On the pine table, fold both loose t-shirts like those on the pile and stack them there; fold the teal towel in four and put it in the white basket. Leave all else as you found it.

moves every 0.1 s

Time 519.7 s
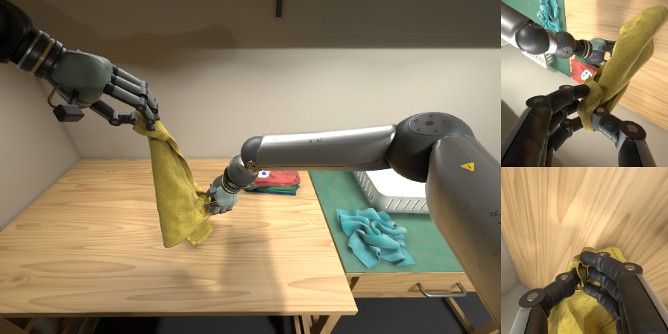C537 R470626374457584534534550421003t500490644i523504645m500510648r477504645e562538314 L450541348554573541418558505000t500504642i523497644m500488647r477497644e368526272 E502536

Rt500494501i500509501m500504498
Rm500503499
Rt500499500m500501500
Rt500498500i500503500m500502501r500503500
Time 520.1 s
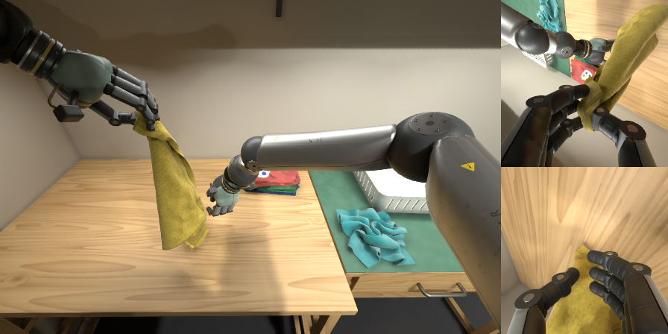C537 R470626374457584534534550421011t500485645i523513646m500514646r477512646e562538314 L450541348554573541418558505000t500504642i523497644m500488647r477497644e368526272 E502536

Rt500496500i500505500m500505501r500506500
Ri500505500
Rm500503500
Rr500501500
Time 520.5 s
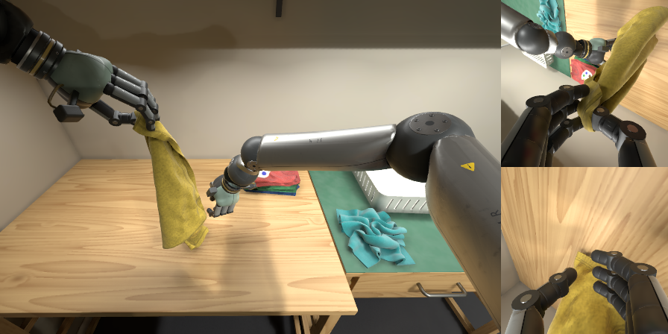C537 R470626374457584534534550421019t500481645i523518646m500518647r477518646e562538314 L450541348554573541418558505000t500504642i523497644m500488647r477497644e368526272 E502536

Rt500496500i500504500m500504500r500504500
Rt500495500i500504500
hold
hold
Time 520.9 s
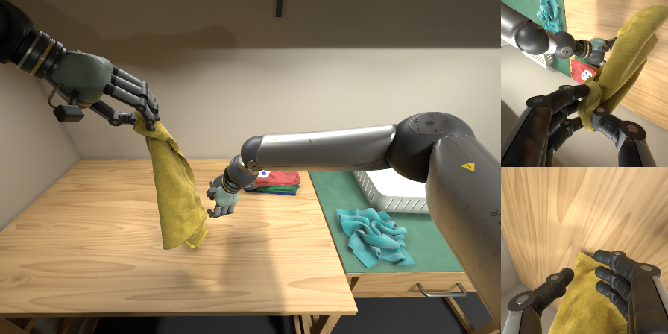C537 R470626374457584534534550421027t500477645i523521646m500521647r477521646e562538314 L450541348554573541418558505000t500504642i523497644m500488647r477497644e368526272 E502536

hold
R502498499t500498500i500502500m500502500r500502500 L501497499500499500500
R511494498499499502500t500498500i500503500m500503500r500503500 L502491499500495499500e502494499
R521488497498497504500i500502500m500502500r500502500 L502484499499491498500e504486496
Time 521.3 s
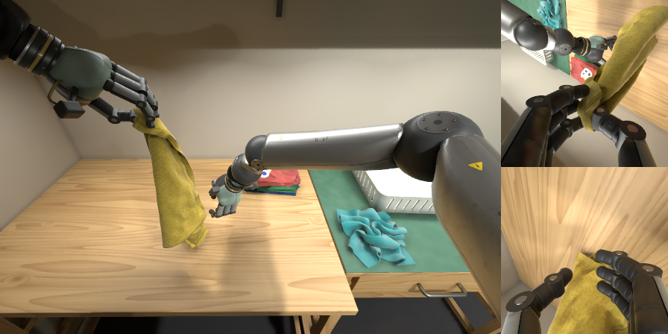C537 R472625374456583534535550421030t500475645i523523647m500523647r477523646e565538313 L450540348554573542419558503000t500504642i523497644m500488647r477497644e368525272 E502536

R528485497497497506500t500496500i500504500m500504500r500504500 L504480499498488497500e505483495
R531484496497497506500t500498500i500501500m500501500r500502500 L504478499498487497500e506483496
R532484495497499506500t500496500i500504500m500504500r500504500 L502479500498486496500e505484495
R533483494496501507500t500498500i500501500m500501500r500501500 L501481500498486494500e504486493
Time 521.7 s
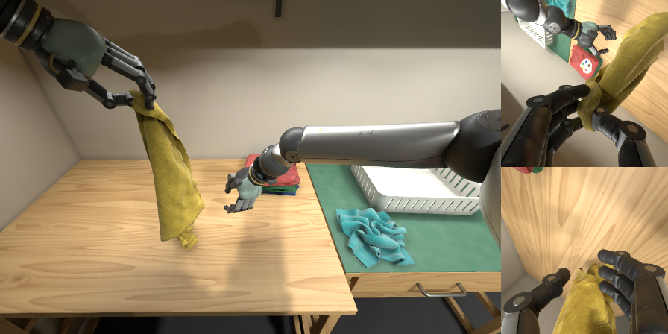C537 R486618372447580528532550419036t500472645i523526647m500526647r477527646e581536310 L450530349548572551424563483000t500504642i523497644m500488647r477497644e370518269 E502536

R534482492496504508500t500497500i500503500m500503500r500503500 L501482499498486493500e503488492
R535481491495506508500m500501500r500501500 L502483498498486493500e503489493
R536481490495506508500t500498500i500502500m500502500r500502500 L502484498499487493500e504490496
R536482490495506508500 L502485498499487494500
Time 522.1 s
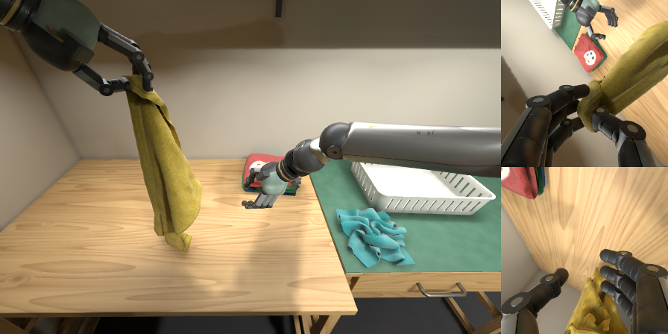C537 R499610369441576528520548414040t500470645i523528647m500528647r477528647e599536302 L450524349545569557435569468000t500504642i523497644m500488647r477497644e371513266 E502536

R532484491495505507500i500501500m500502500r500502500 L502487499499488494500
R530485491496505507500t500499500i500501500 L502488499499489494500
R527486492496505506500t500499500i500501500e525501481 L501488499499489494500
R524488493497504505500i500501500e520500483 L501489498499491495500
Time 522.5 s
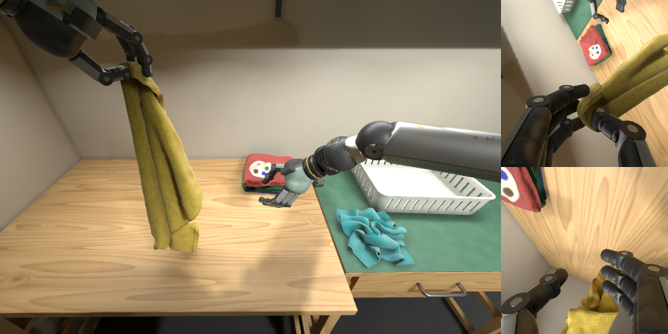C537 R512604366436571528508543410043t500469645i523529647m500529647r477530647e613537293 L450519350541566563449574456000t500504642i523497644m500488647r477497644e372510266 E502536

R514492495498502503500t500499500 L501493498500495498500
L501497499500498500500
hold
R499500500
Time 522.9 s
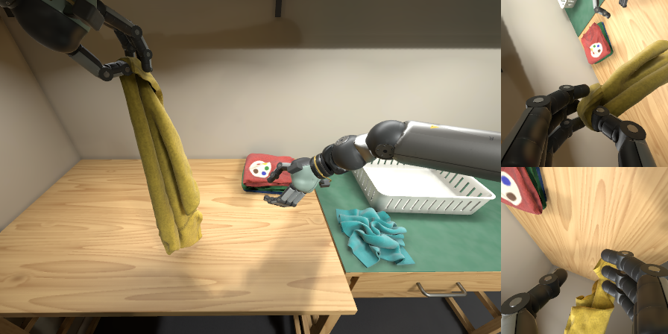C537 R516602365434570528506542409043t500469645i523530647m500530647r477530647e616536290 L451517350539566565452574453000t500504642i523497644m500488647r477497644e373509266 E502536

hold
hold
hold
hold
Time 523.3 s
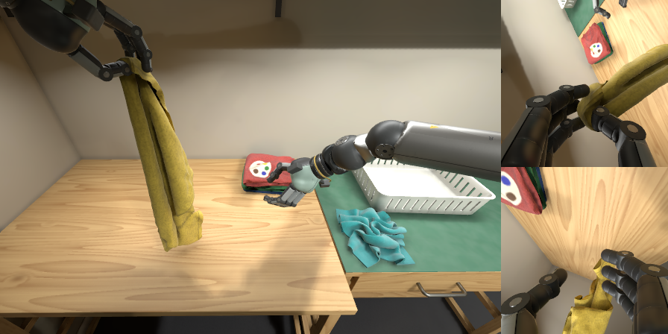C537 R516602365434570528506542409043t500469645i523530647m500530647r477530647e616536290 L451517350539566565452574453000t500504642i523497644m500488647r477497644e373509266 E502536

hold
hold
hold
hold
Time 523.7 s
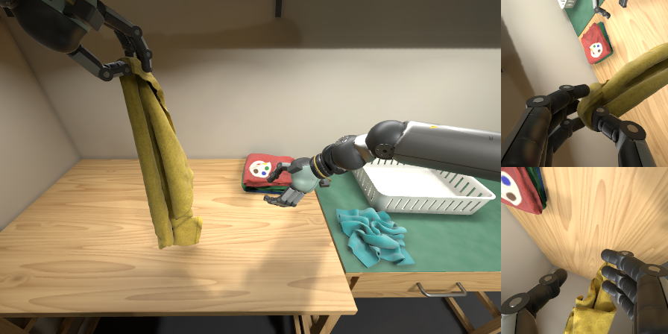C537 R516602365434570528506542409043t500469645i523530647m500530647r477530647e616536290 L451517350539566565452574453000t500504642i523497644m500488647r477497644e373509266 E502536

hold
hold
hold
hold
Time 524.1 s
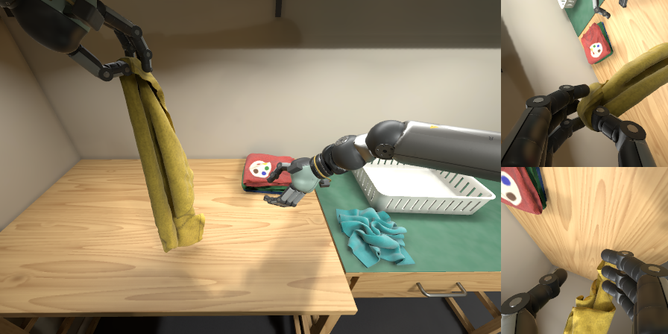C537 R516602365434570528506542409043t500469645i523530647m500530647r477530647e616536290 L451517350539566565452574453000t500504642i523497644m500488647r477497644e373509266 E502536

hold
hold
hold
hold
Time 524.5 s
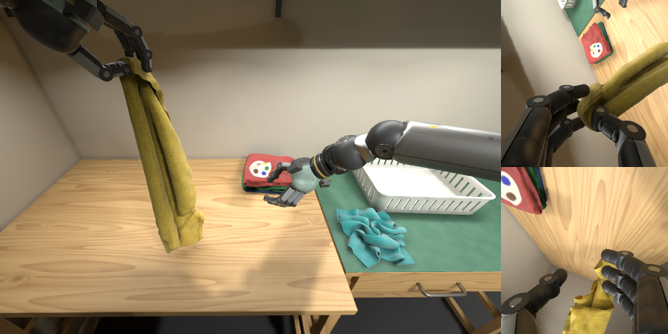C537 R516602365434570528506542409043t500469645i523530647m500530647r477530647e616536290 L451517350539566565452574453000t500504642i523497644m500488647r477497644e373509266 E502536

hold
hold
hold
hold
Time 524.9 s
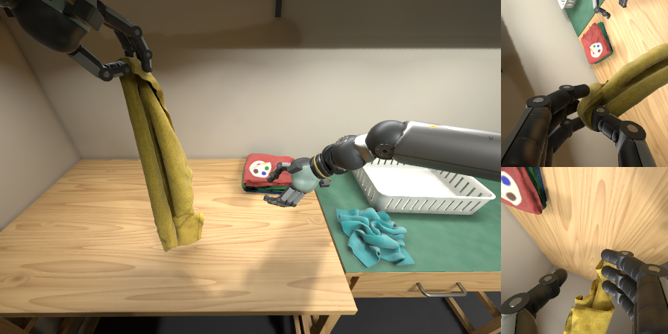C537 R516602365434570528506542409043t500469645i523530647m500530647r477530647e616536290 L451517350539566565452574453000t500504642i523497644m500488647r477497644e373509266 E502536

hold
hold
hold
hold
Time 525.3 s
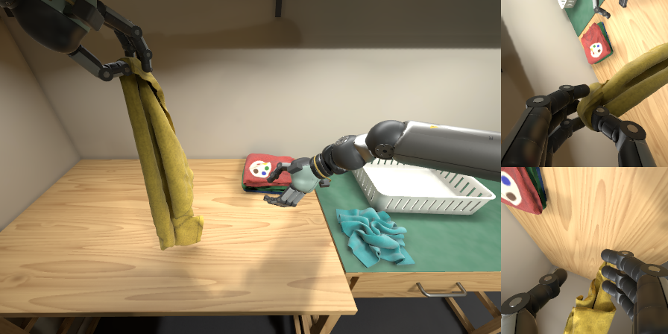C537 R516602365434570528506542409043t500469645i523530647m500530647r477530647e616536290 L451517350539566565452574453000t500504642i523497644m500488647r477497644e373509266 E502536

hold
hold
hold
hold
hold
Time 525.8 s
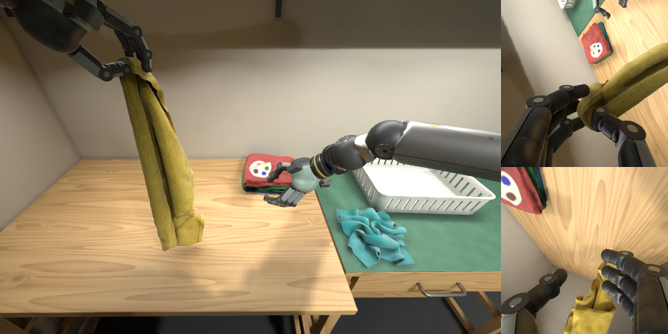C537 R516602365434570528506542409043t500469645i523530647m500530647r477530647e616536290 L451517350539566565452574453000t500504642i523497644m500488647r477497644e373509266 E502536

hold
hold
hold
hold
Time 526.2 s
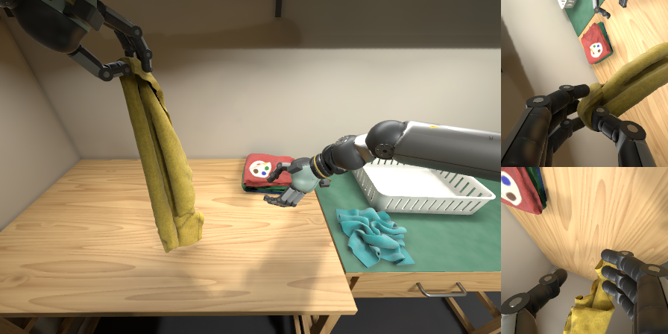C537 R516602365434570528506542409043t500469645i523530647m500530647r477530647e616536290 L451517350539566565452574453000t500504642i523497644m500488647r477497644e373509266 E502536

hold
hold
hold
hold
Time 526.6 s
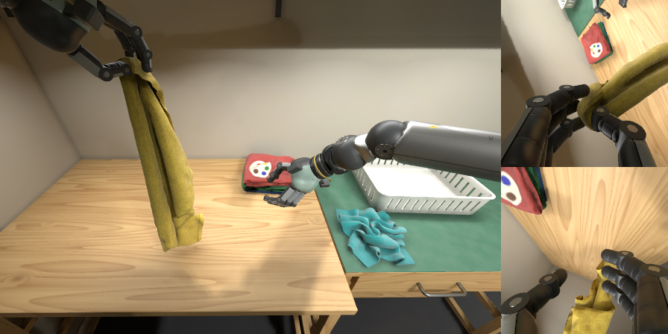C537 R516602365434570528506542409043t500469645i523530647m500530647r477530647e616536290 L451517350539566565452574453000t500504642i523497644m500488647r477497644e373509266 E502536

hold
hold
hold
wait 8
L500500498501504501500
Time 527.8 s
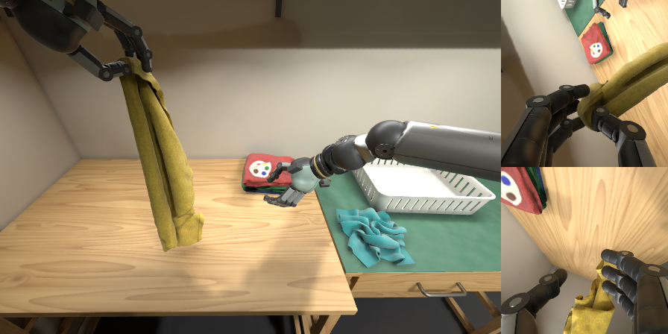C537 R516602365434570528506542409043t500469645i523530647m500530647r477530647e616536290 L451517350539566565452574453000t500504642i523497644m500488647r477497644e373509266 E502536

L499500497502507502500
L499500497502508503500
L499499497502509504500
L500499497502510504500
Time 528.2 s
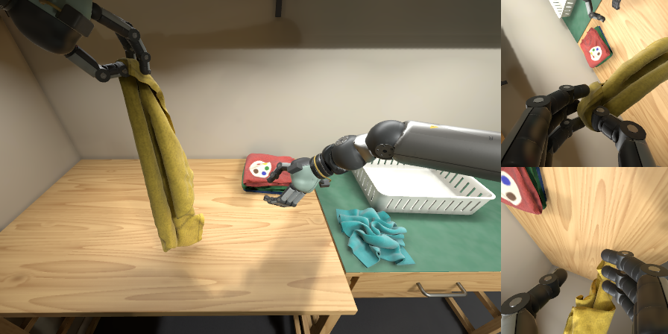C537 R516602365434570528506542409043t500469645i523530647m500530647r477530647e616536290 L450517349544566562444573462000t500504642i523497644m500488647r477497644e372511265 E502536

L500499497502510504500
L499500497502510504500
L499500497502510504500
L499499497502511505500
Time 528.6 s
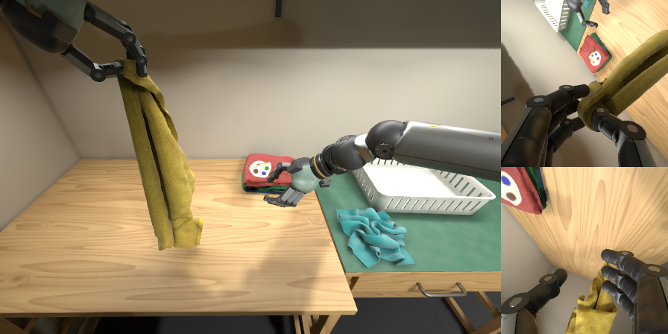C537 R516602365434570528506542409043t500469645i523530647m500530647r477530647e616537290 L450518348549567557434571474000t500504642i523497644m500488647r477497644e371512265 E502536

L500499497503512505500e501498499
L500500497503512505500
L499499497503512505500
L500500497503512505500
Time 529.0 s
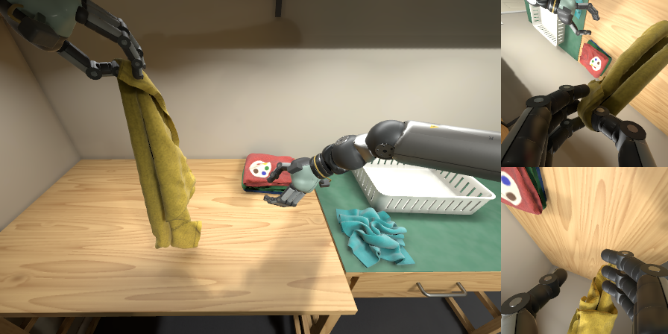C537 R516602365434570528506542409043t500469645i523530647m500530647r477530647e616536290 L450518347553568550425566490000t500504642i523497644m500488647r477497644e371512265 E502536

L500500497502512505500
L500500497502513505500
L500500497503513505500
L500500497503512505500
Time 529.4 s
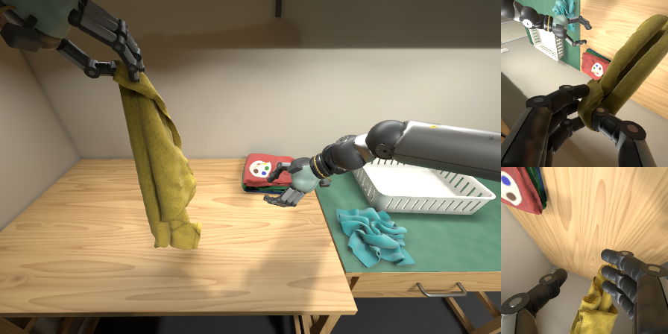C537 R516602365434570528506542409043t500469645i523530647m500530647r477530647e616536290 L449518347557570543421561505000t500504642i523497644m500488647r477497644e372511266 E502536

L500499497503512505500e505491499
L500499496503511505500
L499499496502511505500e506490498
L500499497502510504500
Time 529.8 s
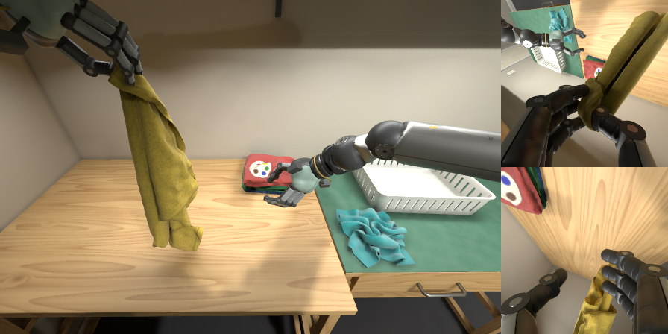C537 R516602365434570528506542409043t500469645i523530647m500530647r477530647e616537290 L449519346558573536419554522000t500504642i523497644m500488647r477497644e374507265 E502536

L500499498502510504500
L500500498502510504500
L500499498502509504500e508491500
L500499497502508504500e508489496
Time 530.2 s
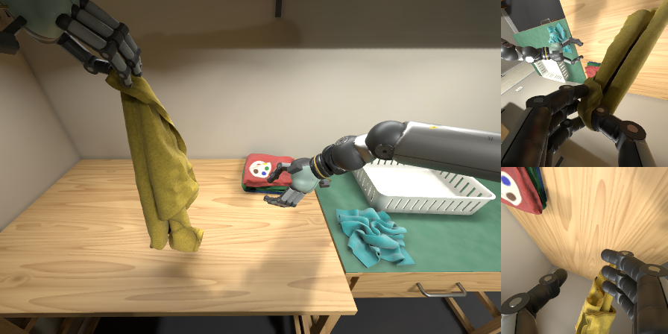C537 R516602365434570528506542409043t500469645i523530647m500530647r477530647e616537290 L449519345559576529420548537000t500504642i523497644m500488647r477497644e377504265 E502536

L500499497502507503500
L501499497501505502500
hold
hold
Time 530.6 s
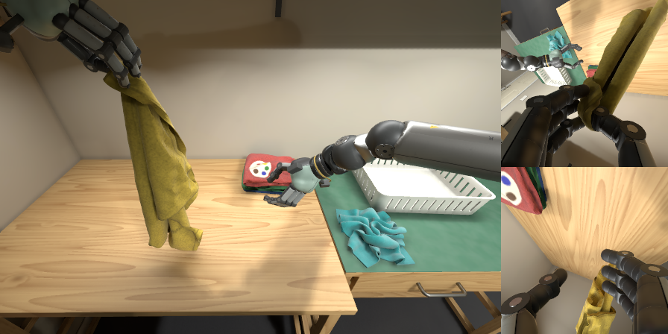C537 R516602365434570528506542409043t500469645i523530647m500530647r477530647e616536290 L449519345558577526422545544000t500504642i523497644m500488647r477497644e379501265 E502536

hold
hold
hold
hold
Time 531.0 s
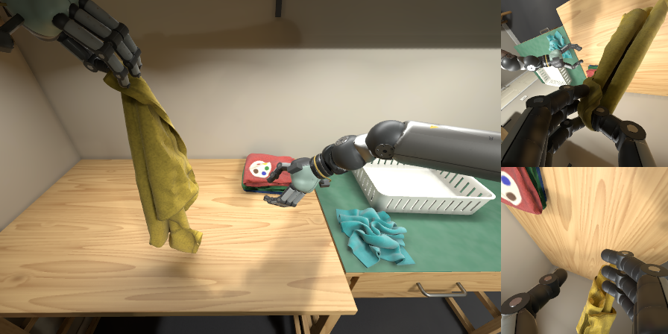C537 R516602365434570528506542409043t500469645i523530647m500530647r477530647e616536290 L449519345558577526422545544000t500504642i523497644m500488647r477497644e379501265 E502536

hold
hold
hold
hold
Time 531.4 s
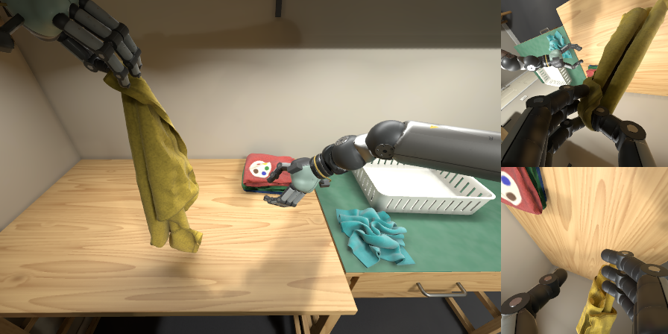C537 R516602365434570528506542409043t500469645i523530647m500530647r477530647e616537290 L449519345558577526422545544000t500504642i523497644m500488647r477497644e379501265 E502536

hold
hold
hold
hold
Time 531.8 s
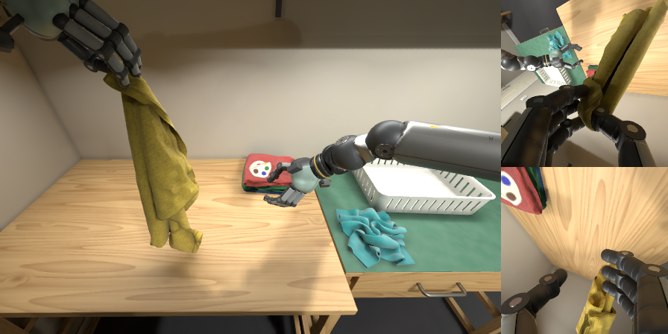C537 R516602365434570528506542409043t500469645i523530647m500530647r477530647e616537290 L449519345558577526422545544000t500504642i523497644m500488647r477497644e379501265 E502536

hold
hold
hold
hold
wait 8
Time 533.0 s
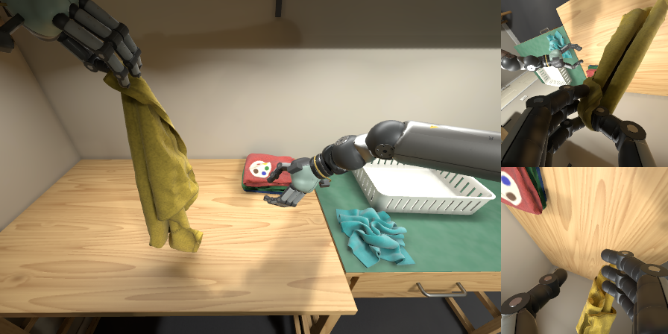C537 R516602365434570528506542409043t500469645i523530647m500530647r477530647e616537290 L449519345558577526422545544000t500504642i523497644m500488647r477497644e379501265 E502536

hold
hold
R498496498498499503500 L500499499503503501500
R496493497496499505500 L501499499505507502500
R495493496494498505500 L501499498505508503500
